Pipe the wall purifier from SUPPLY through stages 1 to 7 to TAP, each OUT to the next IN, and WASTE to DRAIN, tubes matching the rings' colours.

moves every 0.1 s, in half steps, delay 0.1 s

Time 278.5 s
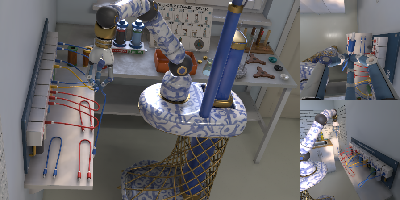C536 R483710544497597476411508544002t500488645i507504643m496505643e520669629

hold
hold
hold
R518500514498504499500
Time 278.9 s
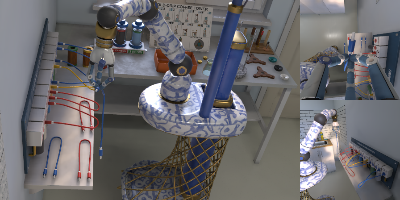C536 R483710544497597476411508545002t500488645i507504643m496505643e520668630

R536500531496510499500
R553500543494514499500
R559502550494516499500
R551502568495518497500e591458563
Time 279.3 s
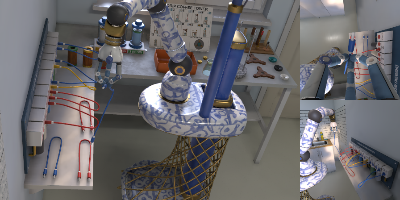C536 R491710551495596473415510551002t500488645i507504643m496505643e528662639

R538502586497522497500e576472573
R520504604500526498500e549492589
R502502623501528498500e530508604
R491498638503530497500e525520607
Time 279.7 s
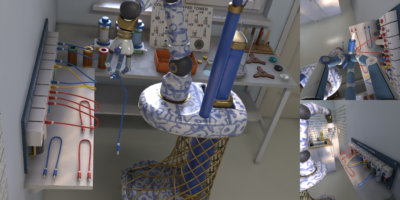C536 R498711570490596472425511565002t500488645i507504643m496505643e544656654

R485496641503530497500
R485496641503530497500
R486496643504530499500
R486496643504532499500
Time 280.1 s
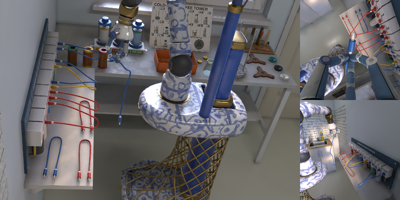C536 R495711600486596476441511580002t500488645i507504643m496505643e551661677

R485498641504532499500
R485498641506530499500e559524550
R486498643506530499500
R488498642504532499500
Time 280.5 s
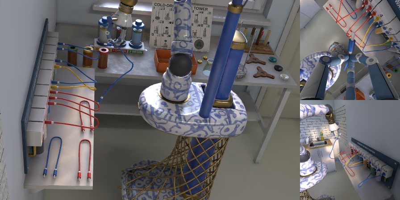C536 R492711629481597482461510591002t500488645i507504643m496505643e562668691

R485498641504532499500
R483496641504532499500
R484498643504532499500e531520519
R480498636504530499500e516516515
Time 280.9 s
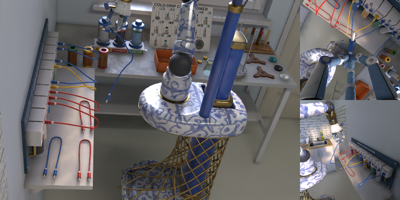C536 R489711659478597488483509598002t500488645i507504643m496505643e573672698

R469498624504528499500e498508509
R442500596506524499500e465496500
R407502560506520499500e426490490
R380502532504514501500e393492482
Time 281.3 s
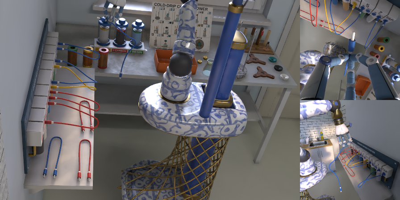C536 R480711682478597493501507600002t500488645i507504643m496505643e572674700

R365504513504510501500e376502477
R378512504504508501500e384512480
R403528498504508501500e413518487
R439548494
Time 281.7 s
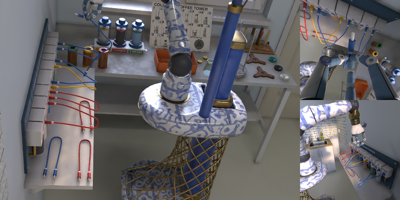C536 R454713684479598496509505599002t500488645i507504643m496505643e548674696

R471564490
R491574486
R499576478e508514517
R500574463e503514514
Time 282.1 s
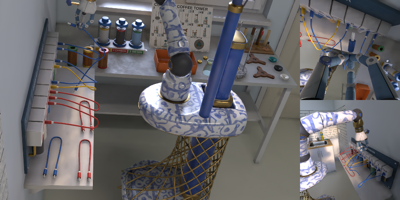C536 R449727682478598498510504599002t500488645i507504643m496505643e542678697

R500570447e495508505
R501568432e487502497
R500566420e481500490
R499564416e474500484
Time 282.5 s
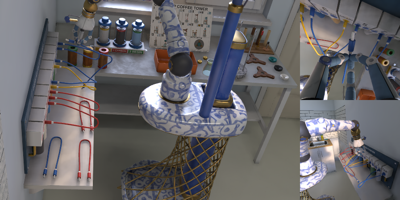C536 R449742669478598498510504599002t500488645i507504643m496505643e540679698

R499562416e469502481
R499562414499500502500e463504480
R499562416e460504476
R498564422e455508474
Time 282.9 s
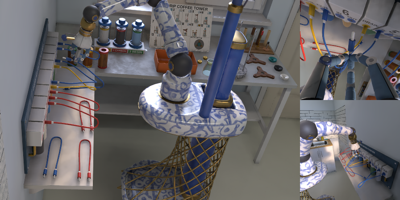C536 R449756651477597498510504599002t500488645i507504643m496505643e533680694

R493564436e453514476
R488560458e457520483
R485552479e465522492
R486538493e474520496
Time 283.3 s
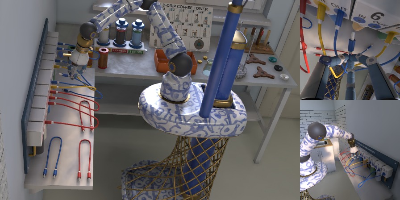C536 R447770639477597498510504599002t500488645i507504643m496505643e523682688

R489526498e484514500
R494516499
R496508501
R498502500
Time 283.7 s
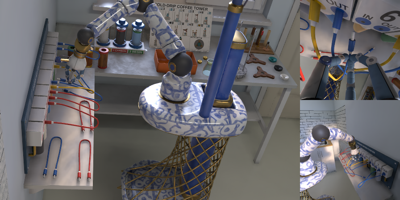C536 R445775638477597498510505599002t500488645i507504643m496505643e519686688

hold
hold
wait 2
R493490504501506487500
R487480505502512475500
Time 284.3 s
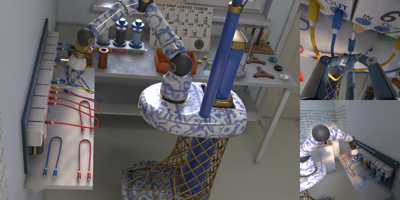C536 R445775639477597498510505599002t500488645i507504643m496505643e519686688

R484478502501514469500
R485480499501514471500
R487488497502510481500
R489496496
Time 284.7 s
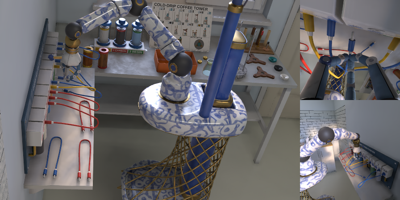C536 R442771639497600500520501598002t500488645i507504643m496505643e511690683

R492500500
R494498499
R494498499
R494500499e496510501
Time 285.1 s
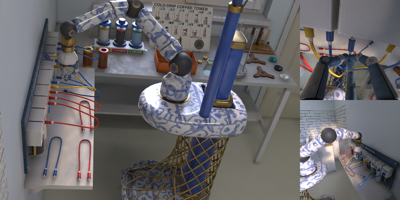C536 R441771639500600500522500598002t500488645i507504643m496505643e509691680

hold
hold
hold
hold
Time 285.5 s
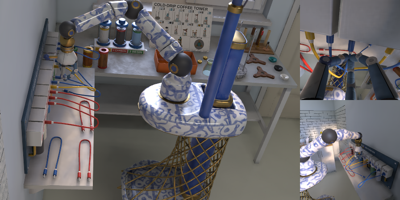C536 R440771639500600500522500598002t500488645i507504643m496505643e508692681

R501490496499504506500t500514493i485492490m512490490
R502482491499508513500t500513494i487492492m510491492
R498486492497508515500t500512494i488493492
R493494497497508513500i488493492m509491493
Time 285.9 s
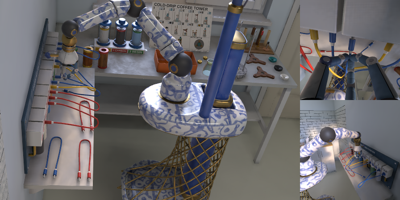C536 R440769638494600500525501597002t500488645i507504644m496506643e510690681

R489498498t500511494
R487500499t500511495i489493493m509492494
R487504499m508492494
R489502498
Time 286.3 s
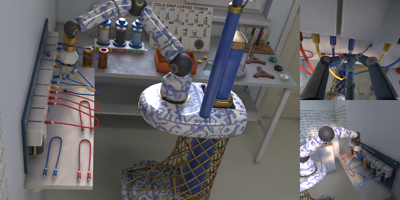C536 R438769638490600499528504596002t500489645i507505644m496506643e512688681

hold
hold
hold
hold
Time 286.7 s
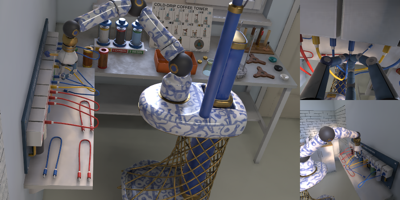C536 R438769637490600499528504596002t500489645i507505644m496506643e511689681

R496500501t500509495i491494494m507493495
R498500500t500500498i500499498m498498499
R500500500t500491501i510504502m488503503
R500498498500500502500t500489501i513506503m484505503
